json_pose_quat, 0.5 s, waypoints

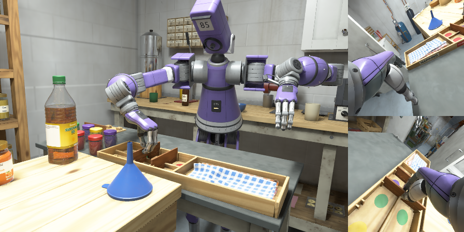R 613 -167 61, 0 1 -100, 13 99 1, 0, tips 15 39 125, 21 55 125, 4 52 125, -13 51 122. L 492 268 162, 9 -1 -100, -99 11 -9, 96, tips 15 12 123, 21 -106 124, 4 -106 125, -12 -107 121. Base. Camera 1385 151 333, -94 -27 -18, -28 96 3
{"right": {"position": [0.613, -0.167, 0.061], "rotation": [0.000, -0.064, -0.998, -0.006], "gripper": 0.000, "thumb": [0.015, 0.039, 0.125], "index": [0.021, 0.055, 0.125], "middle": [0.004, 0.052, 0.125], "ring": [-0.013, 0.051, 0.122]}, "left": {"position": [0.492, 0.268, 0.162], "rotation": [0.031, -0.665, 0.745, -0.031], "gripper": 0.096, "thumb": [0.015, 0.012, 0.123], "index": [0.021, -0.106, 0.124], "middle": [0.004, -0.106, 0.125], "ring": [-0.012, -0.107, 0.121]}, "base": [0.000, 0.000, 0.000]}

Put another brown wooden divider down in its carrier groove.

{"right": {"position": [0.613, -0.167, 0.051], "thumb": [0.014, 0.039, 0.125], "index": [0.021, 0.054, 0.126], "middle": [0.004, 0.051, 0.125], "ring": [-0.013, 0.051, 0.123]}, "left": {"middle": [0.004, -0.107, 0.125]}}
